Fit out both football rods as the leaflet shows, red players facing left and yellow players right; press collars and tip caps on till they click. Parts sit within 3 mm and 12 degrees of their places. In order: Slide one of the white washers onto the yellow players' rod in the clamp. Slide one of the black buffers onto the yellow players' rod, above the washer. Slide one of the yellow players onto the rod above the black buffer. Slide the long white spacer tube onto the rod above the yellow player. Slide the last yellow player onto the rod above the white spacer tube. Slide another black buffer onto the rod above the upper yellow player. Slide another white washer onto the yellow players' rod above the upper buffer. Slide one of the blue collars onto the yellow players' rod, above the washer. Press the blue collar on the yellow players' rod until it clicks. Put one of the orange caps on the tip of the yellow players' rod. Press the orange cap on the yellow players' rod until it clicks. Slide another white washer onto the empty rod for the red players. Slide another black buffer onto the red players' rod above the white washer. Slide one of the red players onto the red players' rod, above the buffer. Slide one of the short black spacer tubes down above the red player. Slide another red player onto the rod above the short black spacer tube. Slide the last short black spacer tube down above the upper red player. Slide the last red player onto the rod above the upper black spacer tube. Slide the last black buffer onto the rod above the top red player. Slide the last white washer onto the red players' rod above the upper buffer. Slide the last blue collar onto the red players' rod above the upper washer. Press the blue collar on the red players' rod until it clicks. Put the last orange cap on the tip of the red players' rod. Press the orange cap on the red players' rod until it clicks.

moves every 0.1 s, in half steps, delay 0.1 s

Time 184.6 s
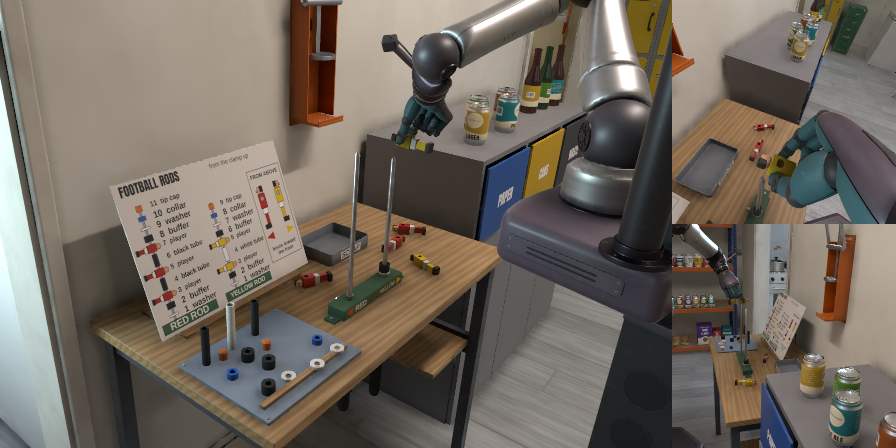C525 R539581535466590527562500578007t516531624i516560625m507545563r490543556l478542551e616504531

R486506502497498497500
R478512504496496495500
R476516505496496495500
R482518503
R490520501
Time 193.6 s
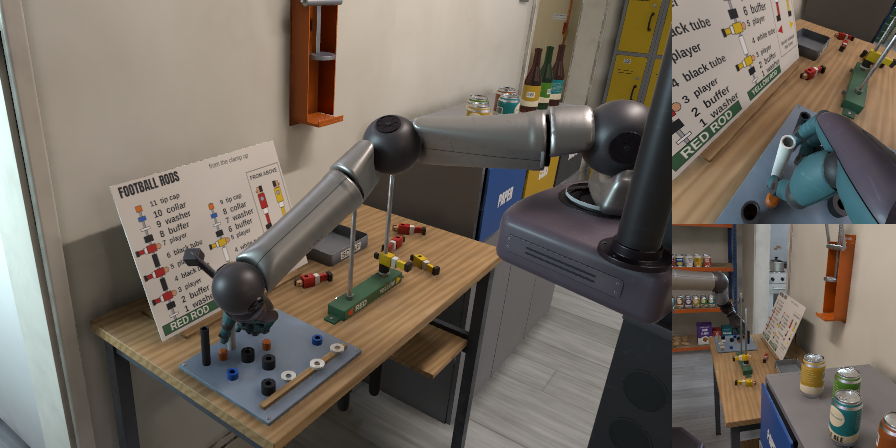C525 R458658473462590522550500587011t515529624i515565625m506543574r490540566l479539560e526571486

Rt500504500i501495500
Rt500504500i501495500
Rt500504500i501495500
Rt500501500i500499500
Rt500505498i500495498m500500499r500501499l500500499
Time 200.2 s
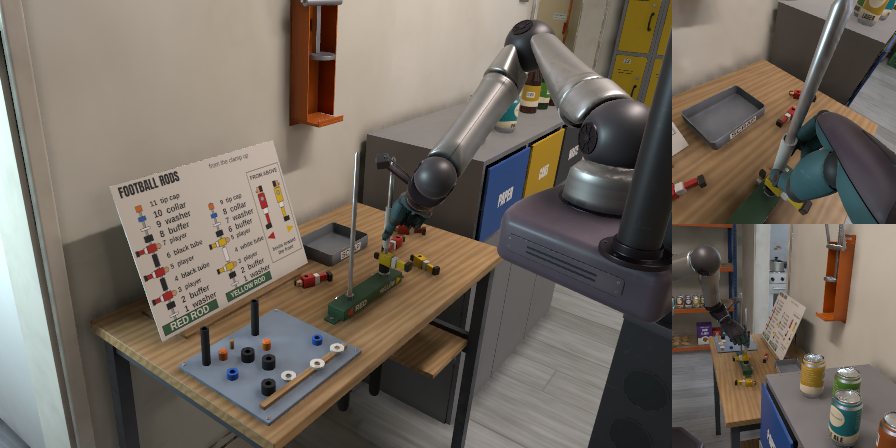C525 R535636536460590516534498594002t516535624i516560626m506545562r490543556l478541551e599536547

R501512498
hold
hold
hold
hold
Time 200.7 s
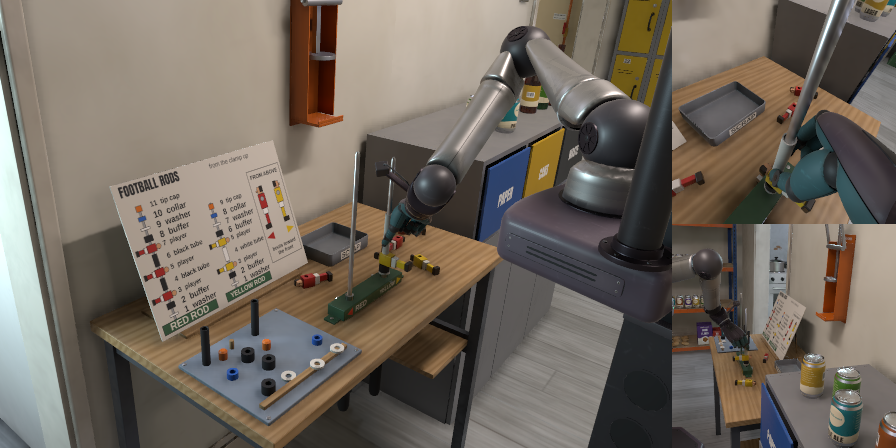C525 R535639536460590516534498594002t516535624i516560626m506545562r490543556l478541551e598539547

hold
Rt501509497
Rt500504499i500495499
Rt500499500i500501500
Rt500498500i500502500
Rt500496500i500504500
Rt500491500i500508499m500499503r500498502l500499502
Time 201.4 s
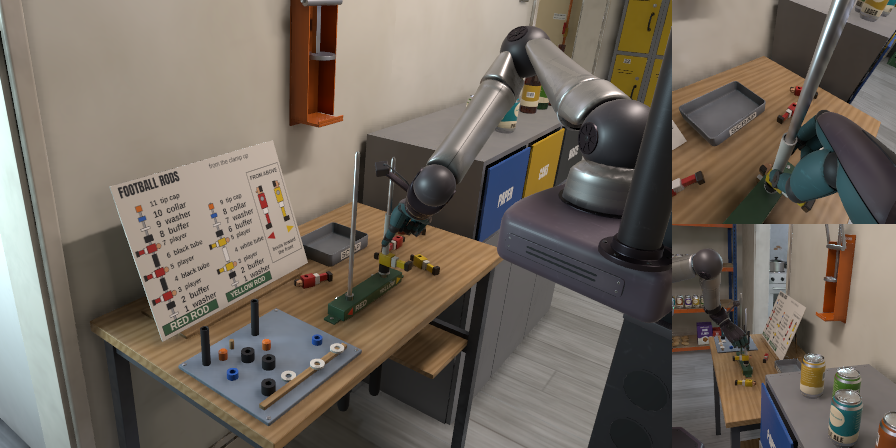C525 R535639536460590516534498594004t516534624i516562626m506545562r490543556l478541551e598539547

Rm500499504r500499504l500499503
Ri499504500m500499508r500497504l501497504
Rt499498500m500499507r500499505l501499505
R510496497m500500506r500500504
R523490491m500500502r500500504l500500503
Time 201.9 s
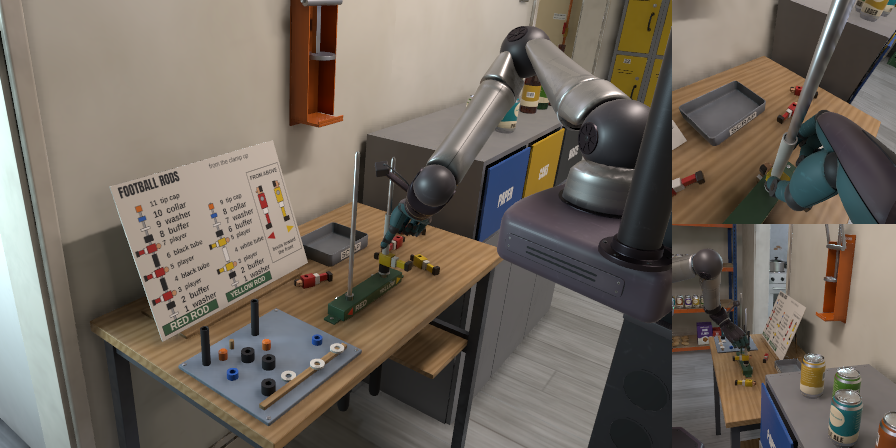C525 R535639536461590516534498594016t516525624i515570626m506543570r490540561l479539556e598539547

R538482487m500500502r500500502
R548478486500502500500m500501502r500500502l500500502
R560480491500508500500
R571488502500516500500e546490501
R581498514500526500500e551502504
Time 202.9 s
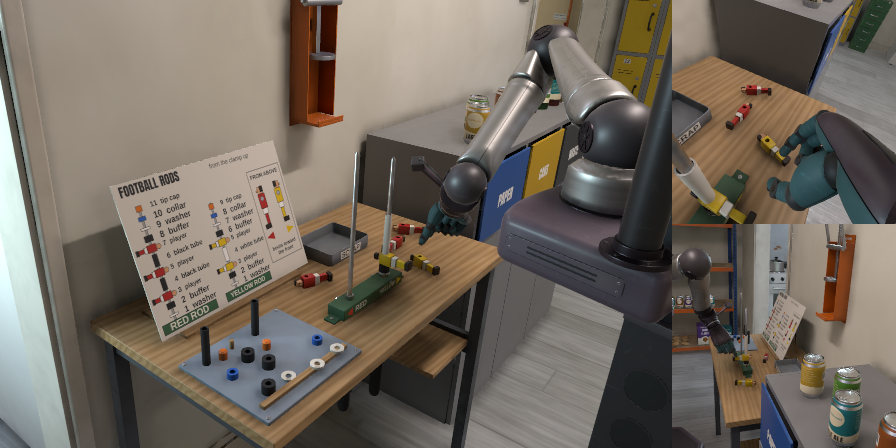C525 R558638539465590525556499583017t515525624i515570626m506544574r490541565l478539560e612539548

R518540543499546502500
R512538551499546502500
R506536557500542500500
R500536558500538500500
R498536551500530500500e495542504
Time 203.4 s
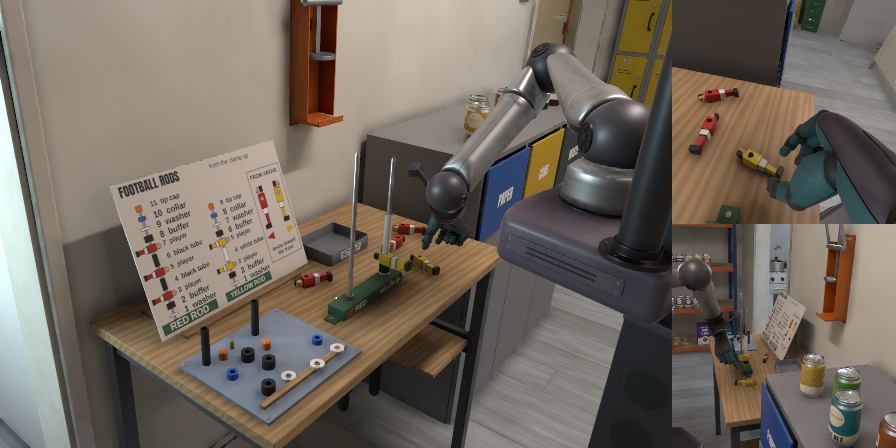C525 R562646548473590535579500561017t515525624i515570626m506544574r490541565l478539560e613548550

R495534541500520500500
R497528526500512500500
hold
hold
hold
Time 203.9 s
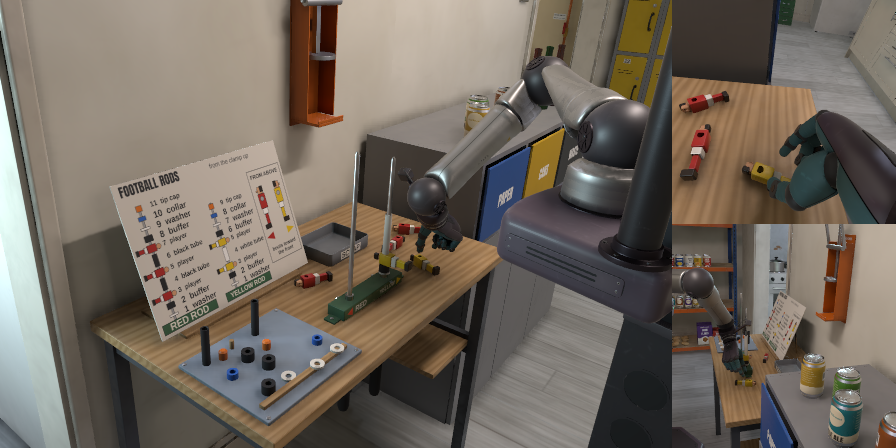C525 R562653556479590538587500548017t515525624i515570626m506544574r490541565l478539560e612554550

hold
hold
hold
R499500498
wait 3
R499508504500498500500
R496522509
R492538517500496500500
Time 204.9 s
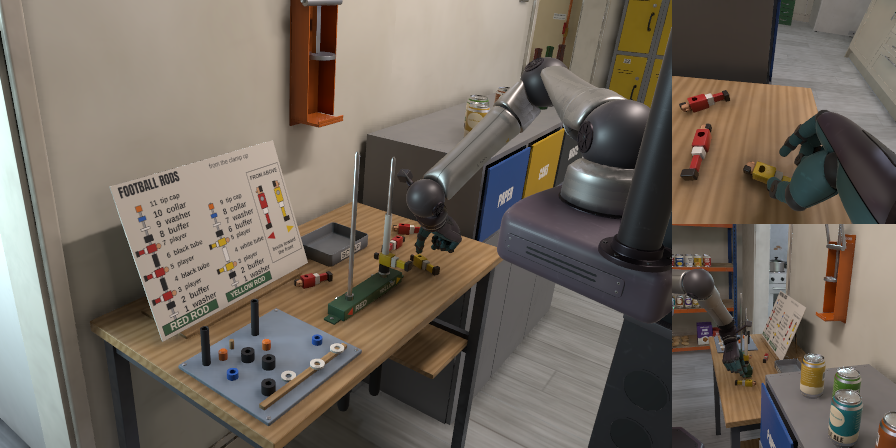C525 R562654557479590538587500549017t515525624i515570626m506544574r490541565l478539560e611554550

R490550522
R489550520
R490542517
R495526510
hold
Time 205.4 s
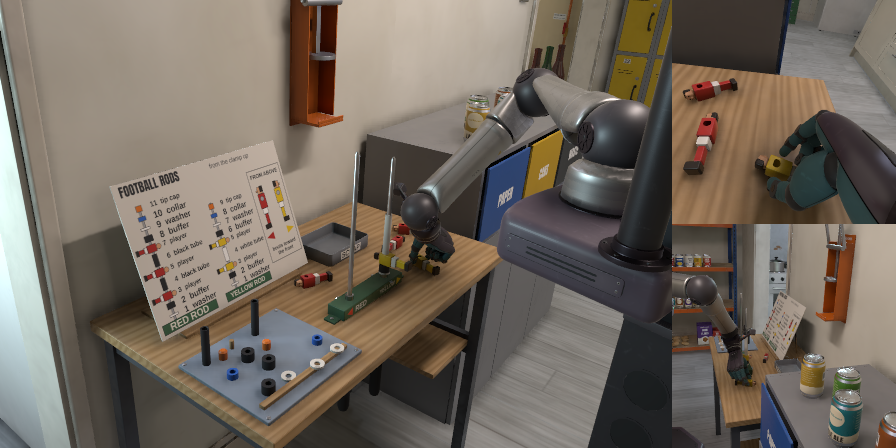C525 R559663561478590538587500550017t515525624i515570626m506544574r490541565l478539560e609560551

hold
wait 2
Rt500505500i500493500
hold
Ri500493500
Rt500504500i501493500
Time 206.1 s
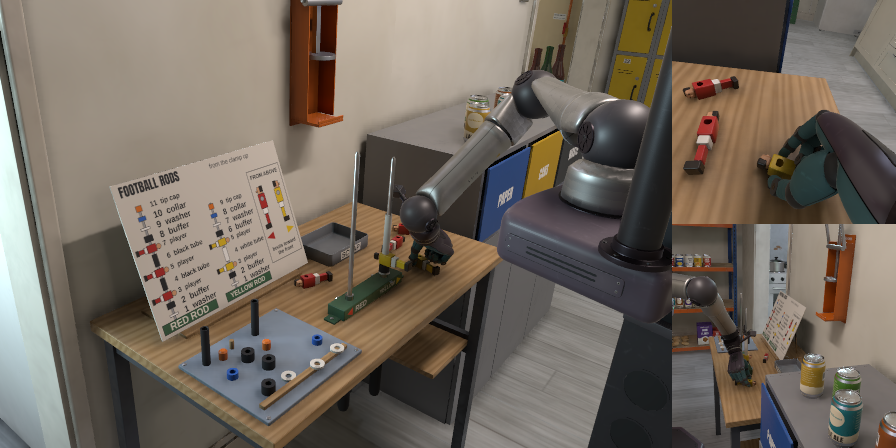C525 R559664561478590538587500550011t515528624i515565626m507544574r490541565l478539560e608561551

Rt500504500i501493500
Rt500501500i500497499
Rt501507498i502492497m500500499r500500499l501500499
Rt501514495i502486494m500500497r500500497l501500497
Rt502518494i503483494
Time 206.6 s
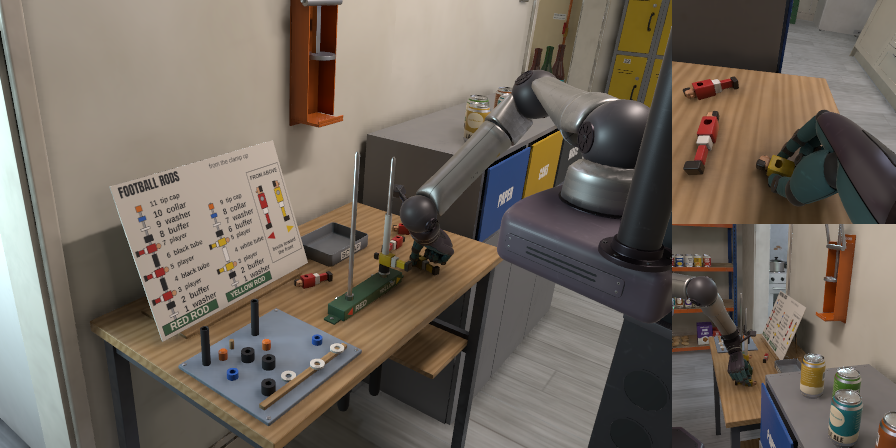C525 R559664561478590538587500550007t515530625i516560626m506544574r490541565l479539560e608561551

Rm500500497r500500497l501500497
R499490498i503483494m500500497r500500497l501500497
R499474498500498500500m500500497
R499448496m500500497r500500497l500500498e515466500
R498418492498494499500e522444498
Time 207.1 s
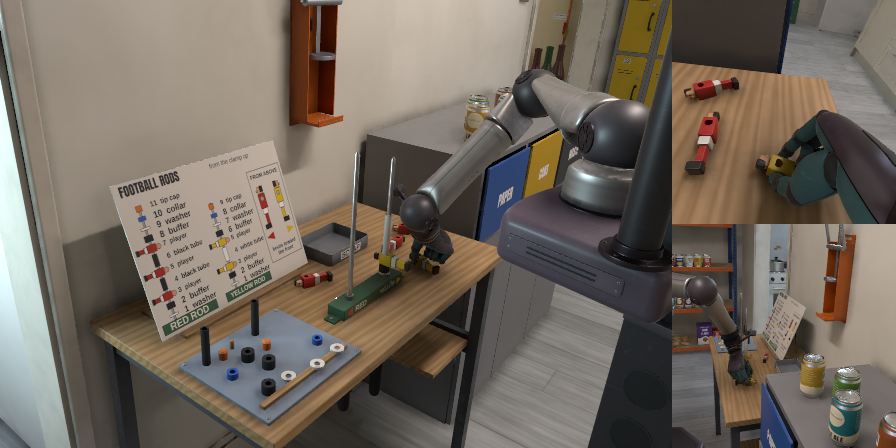C525 R559663561478590538586500550006t515531624i516559626m507544569r490541561l479539555e608560551

R497394488495492497500m500500497r500501497l500500498e527424494
R494378485495488495500e528408490
R492372479495488495500m500500497l500501498e525402485
R490370474495486495500e527402480
R488370464495484495500m500501497r499501499l500501499e524406476
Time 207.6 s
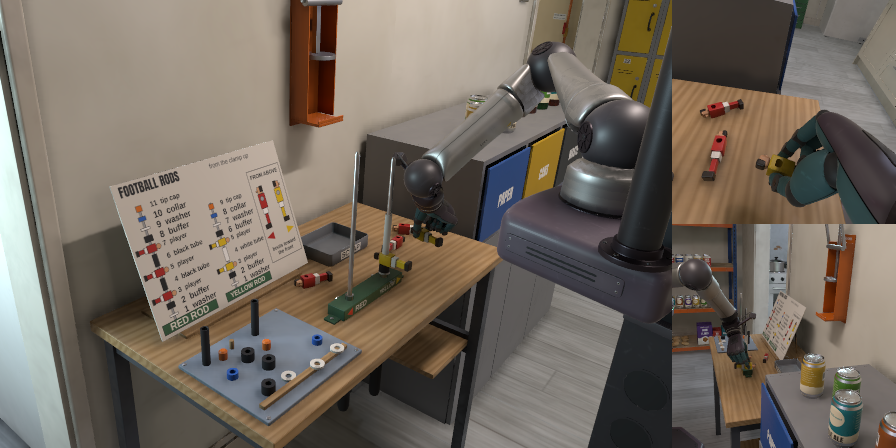C525 R558642559478591534583500555006t515531624i516559626m507544565r490541557l479540552e613544549

R487376454495484495500e521412473
R482380443497482497500e513418471
R479388433498482499500r500501499l500501499e506426471
R474390431501482502500e497432470
R471390434503484503500e497434470
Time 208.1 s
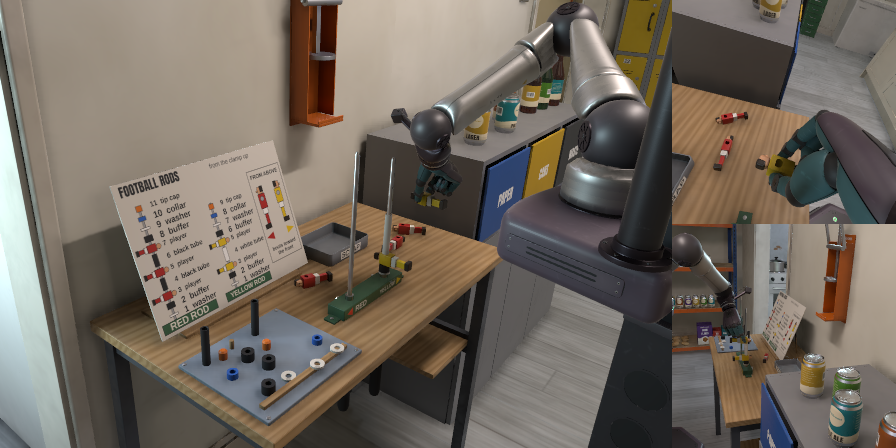C525 R554617549476593528576500565006t515531624i516559626m507545563r490542556l478541551e617526544

R466386441505484505500e499436467
R462382448505484505500e502432462
R462386455505484505500e502416448
R460396464506484507500e500418444
R461418474504486505500
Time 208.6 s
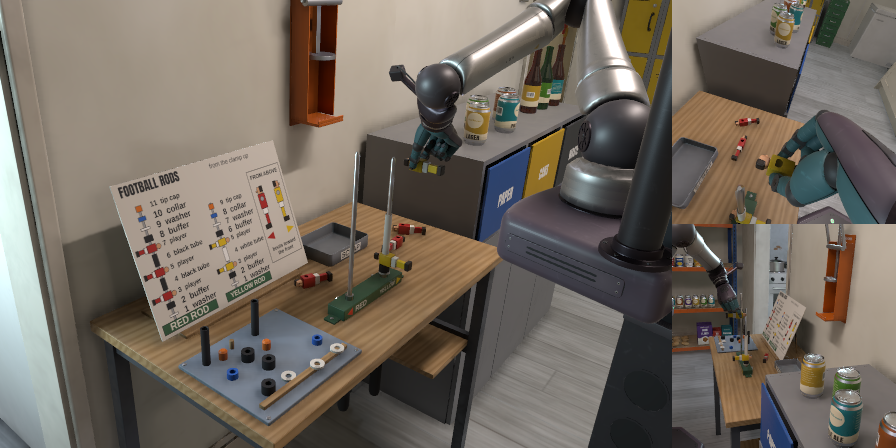C525 R547593538471591528568500573006t515531624i516559626m507545562r490543556l478541550e617512536

R465446487504490505500
R474470495
hold
hold
hold
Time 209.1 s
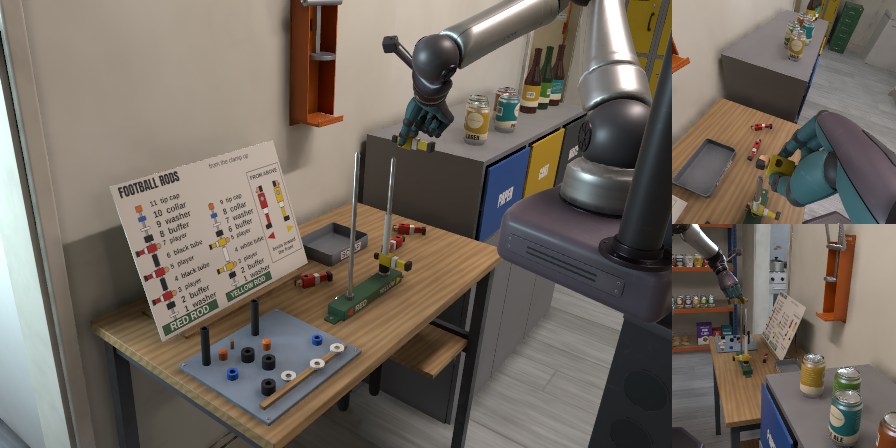C525 R540582535466590528563500577006t515531624i516559626m507545562r490543556l478541550e616504530

hold
R494502502
R487506504
R478512504498502501500t503517495
R476516505
R482518503
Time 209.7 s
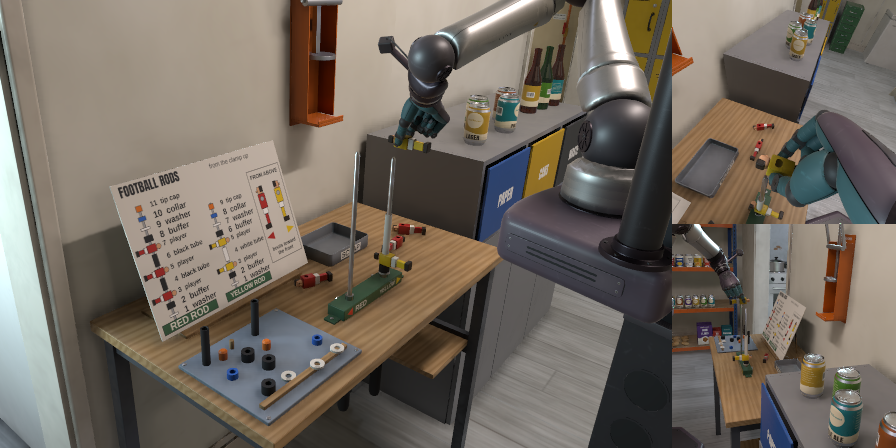C525 R538583535466590528564500577006t515531624i516559626m507545562r490543556l478541550e613504531

R490520503
R498522501
R500526500
R501532498
R501538498
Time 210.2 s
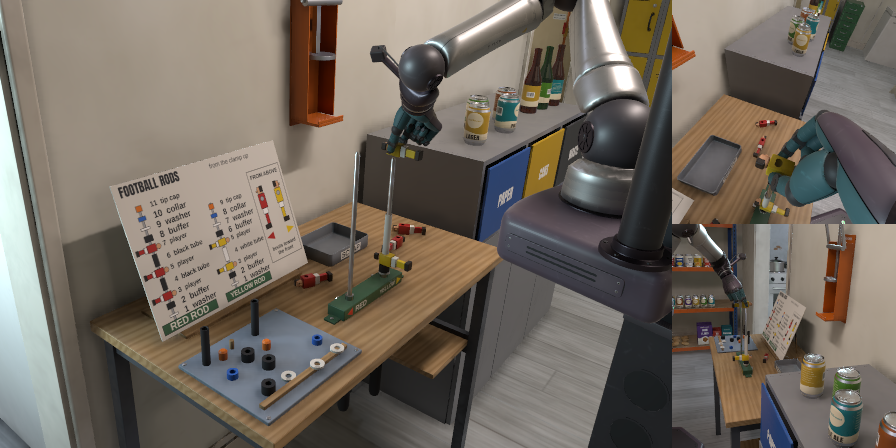C525 R535587536466590528564501577006t516531624i516559626m507545562r490543556l478541550e609507533

R501548498
R501562498500500500500e469538523
R499586498e459552531
R500606500e449566533
R499612498e447570532
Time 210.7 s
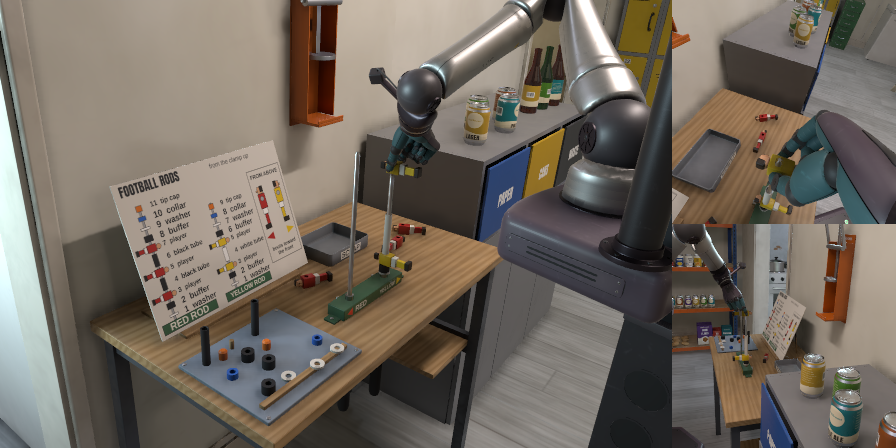C525 R535598536466590528564500577006t516531624i516559626m507545562r490543556l478541550e604513537

R499602498e451566526
R501578498e464552519
R501554498
hold
R499512498
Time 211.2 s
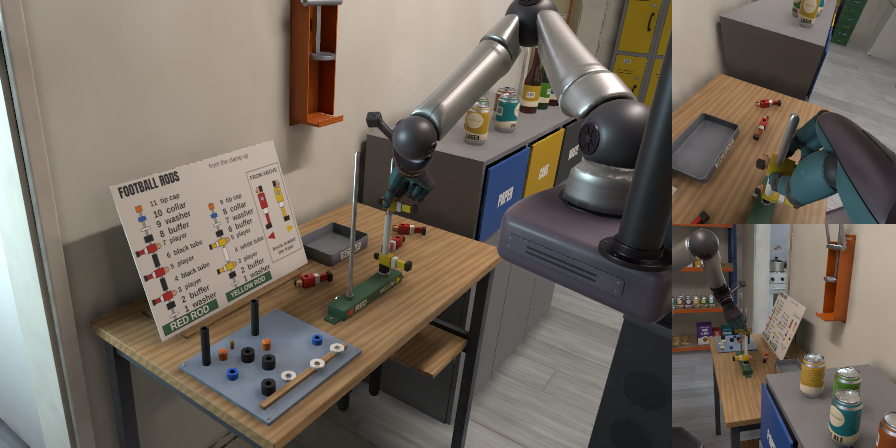C525 R535618536466590528564500577006t516531624i516559626m507545562r490543556l478541550e595524542

hold
hold
hold
Rt502513496i502487495
Rt501504499i501495499
Rt500499500i500501500
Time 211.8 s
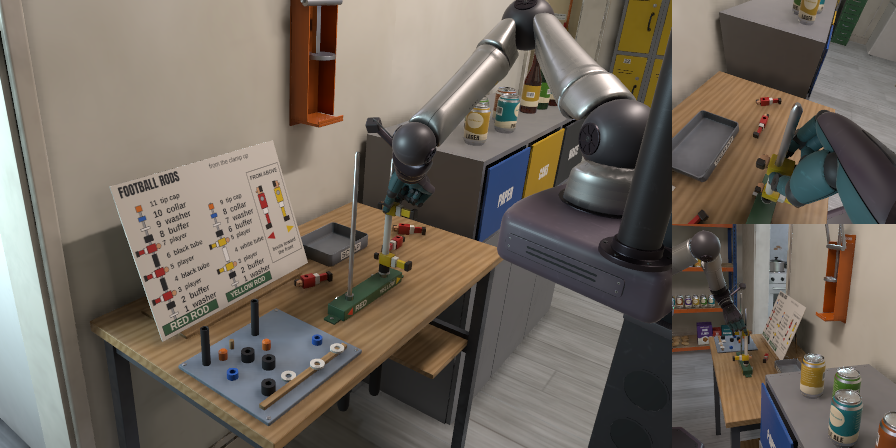C525 R535619536466590528564500577006t516532624i516560626m507545562r490543556l478541550e594526542

Rt500497500i500503500
Rt500495500i499504499
Rt500490500i499511499m500499505r500498504l501498502
Rt500494500i500509499m500499504r500499504l501498505
Ri500505500m500499507r500498507l500499504
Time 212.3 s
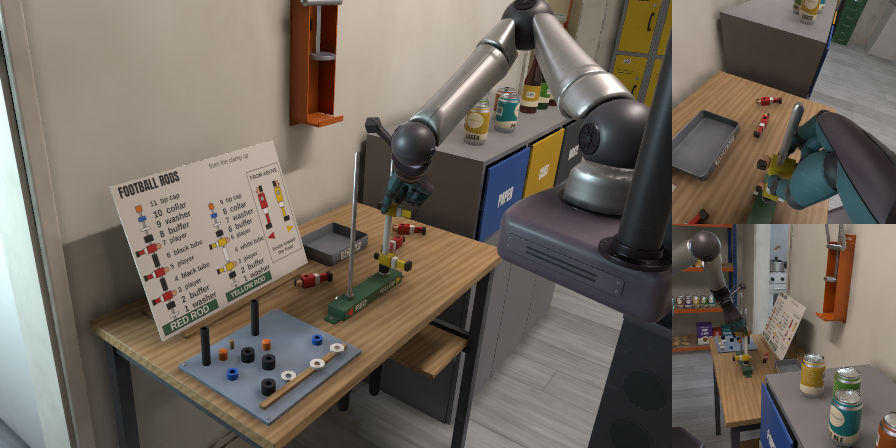C525 R535619536466590528564500577015t515526624i515566625m507545564r490542556l478541551e594526542

R504496499m500499507l500499506
R506482498m499500506r500500504
R507466496i500499500r500500502
R514450490m500500502r500500502l501500502
R518442482
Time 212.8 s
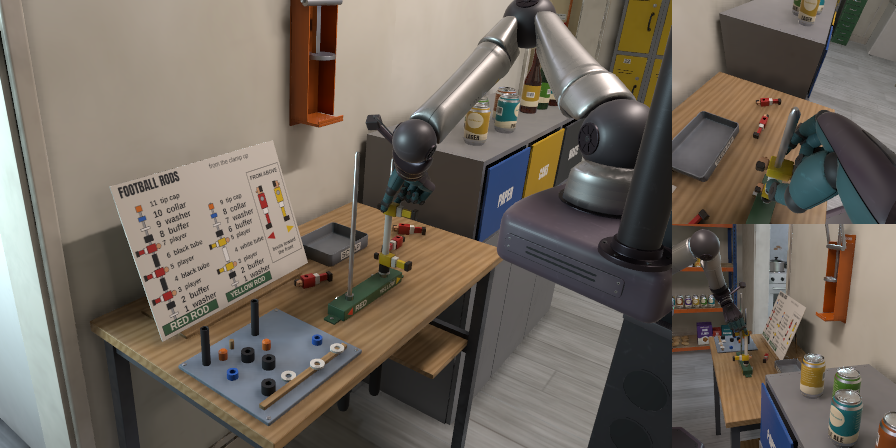C525 R535617536466590528564500577020t515523624i515572625m506544573r490541564l478539559e596524542

R516448468499500496500m500500501r500500501e513470486
R508464450496500493500
R494482423491502490500
R481498397488502487500e410488470
R468512382487500485500e383496463
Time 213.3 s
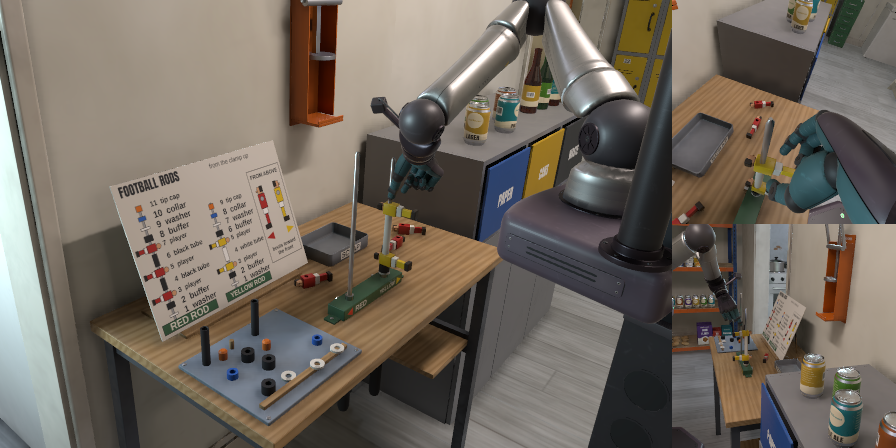C525 R537608528469591526564500576020t515523624i515571625m506543574r490540566l479539560e596518539

R460522376487498485500e369496448
R455532378489498484500e365508441
R447540382490496488500
R443550387493492491500
R441556394494490493500
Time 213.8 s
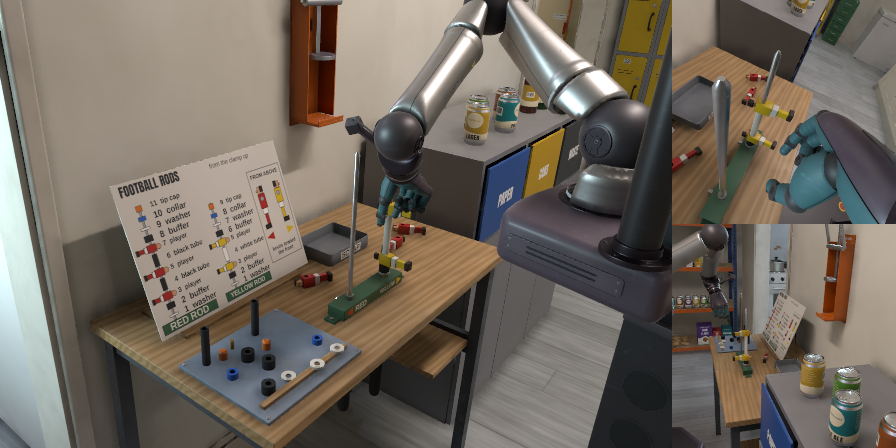C525 R529613503478596518564500577020t515523624i515571625m506543574r490540566l479539560e570519529

R436562400497488497500
R435566402498488499500
R433568405500488500500e402574428
R431566405501490504500e411576423
R431564403502492506500
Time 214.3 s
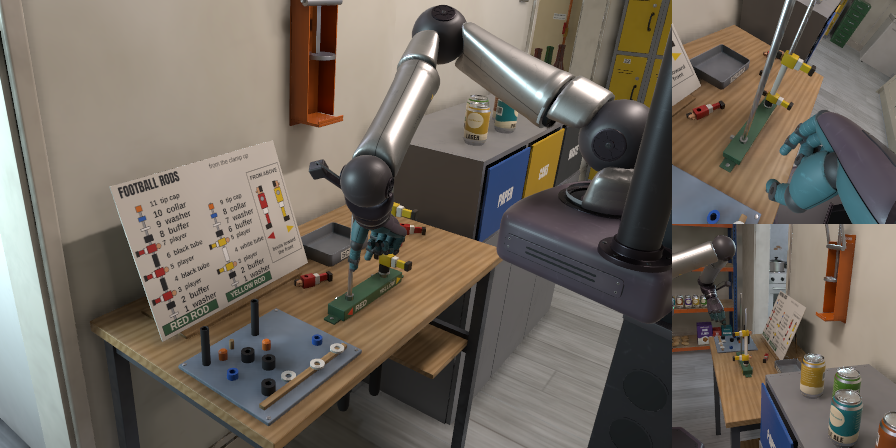C525 R515626482480597514558500582020t515523624i515571625m506543574r490540566l479539560e546532516

R430560401502496508500
R431554397505500509500
R430550395508504512500
R432546393508508514500
R432544393511510516500e453548359
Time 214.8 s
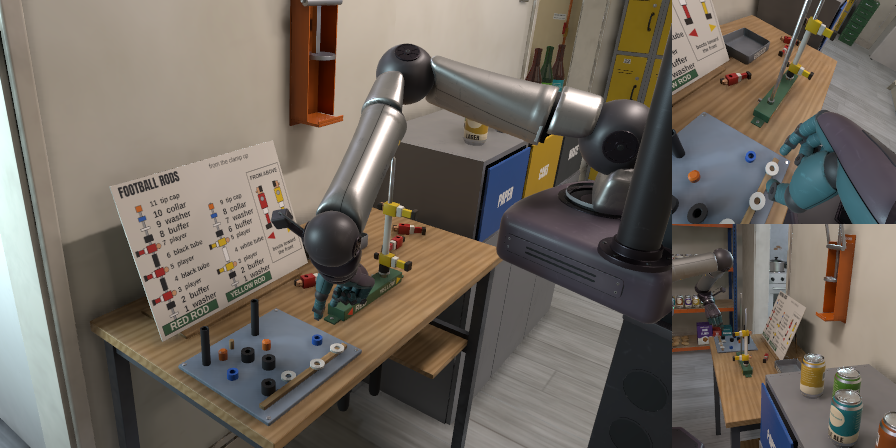C525 R499639462476596517556500583020t515523624i515571625m506543574r490540566l479539560e530546496

R433544397511512518500e465544356
R435544404511512518500
R446542428508510514500
R460538455
R477524479
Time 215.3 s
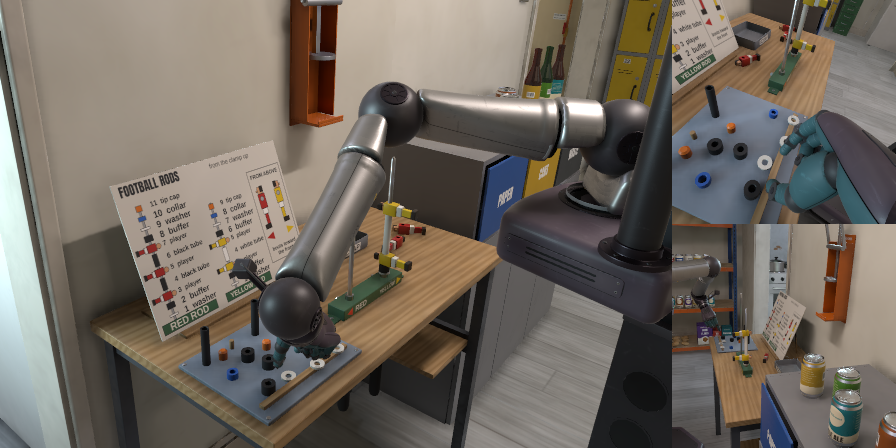C525 R484648442468591527563499578020t515523624i515571625m506543574r490540566l479539560e523556469

hold
R499502498
hold
hold
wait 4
R499508504
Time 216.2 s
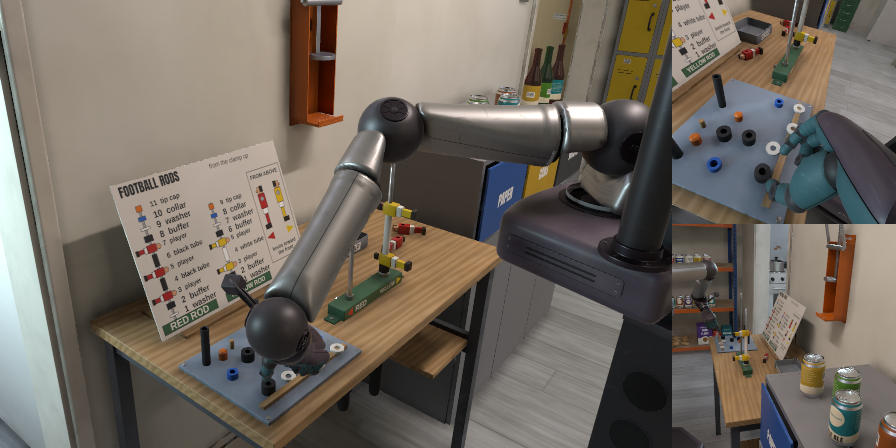C525 R481651440466590528564500577020t515523624i515571625m506543574r490540566l479539560e522560465

R494522508
R487540514
R484552517
R484550517
R487542514
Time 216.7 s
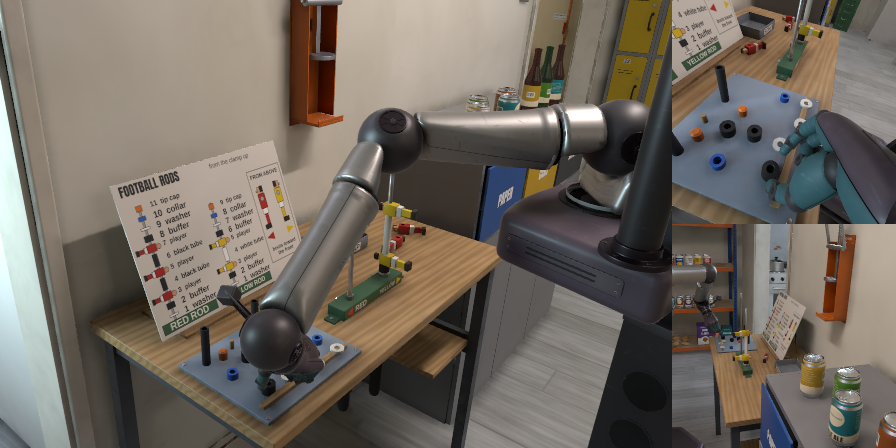C525 R479658442467590528564500577020t515523624i515571625m506543574r490540566l479539560e522563464

R492524509501500502500
hold
hold
hold
R505486496500496500500
R507472496499488498500
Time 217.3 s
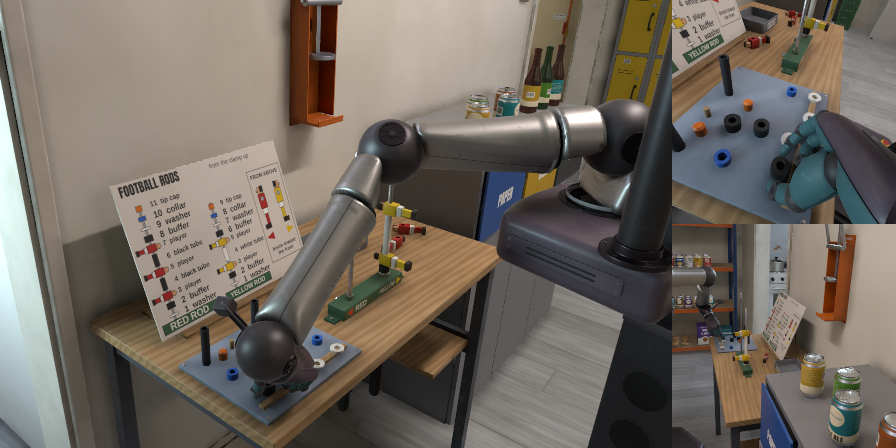C525 R477663444466590528564500577020t515523624i515571625m506543574r490540566l479539560e523567463

R503458497497474497500
R497454503496458493500
R488452510495444491500
R481456514495434491500
R476462519498428492500
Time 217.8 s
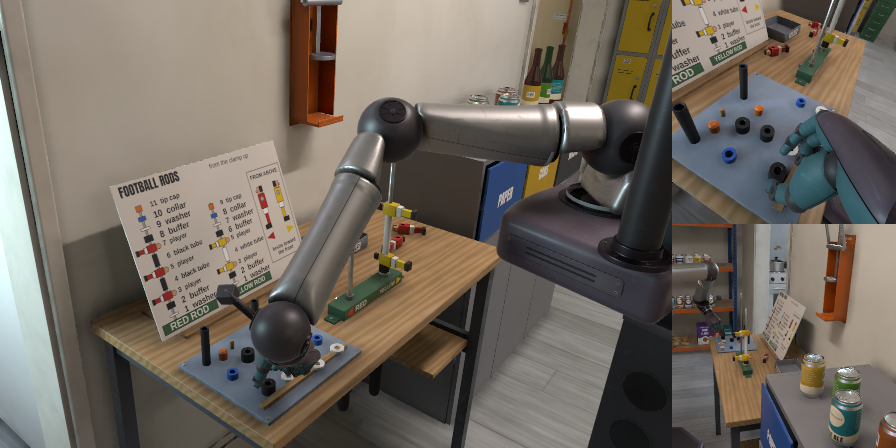C525 R476656443464591519546500589020t515523624i515571625m506543574r490540566l479539560e523559468

R471468523498426494500
R468476528501424496500
R467482528499424498500
R470490527500424500500
R474496524499426502500
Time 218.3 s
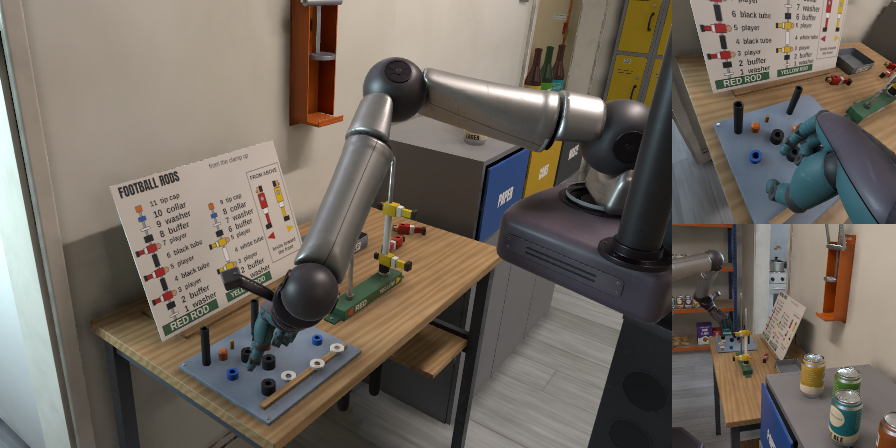C525 R470650447464593498495500600020t515523624i515571625m506543574r490540566l479539560e525546479

R478502519498426507500e522472562
R481504514496426507500e523482564
R484508511496426507500
R485508506494430508500
R491508505494442508500
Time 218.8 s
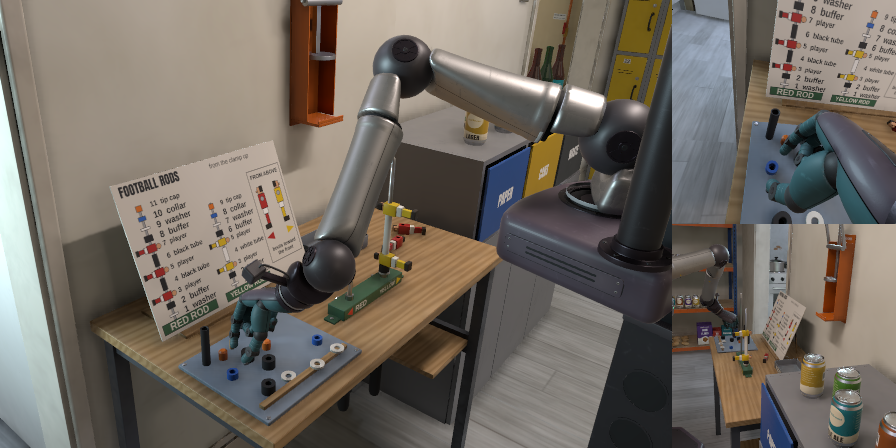C525 R465650451467592478445500584020t515523624i515571625m506543574r490540566l479539560e530540492

R496506501495458505500
R499502502497474503500
R500500500
hold
hold
